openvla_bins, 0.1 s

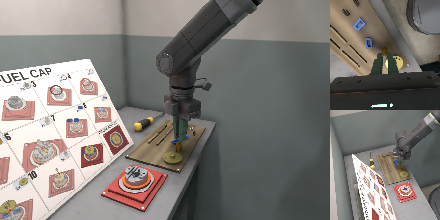R 44 77 624, -2 94 35, 60 29 -75, 12. Base. Camera 344, 2 -93 -35

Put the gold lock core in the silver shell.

128 131 129 128 128 128 27 128 128 128
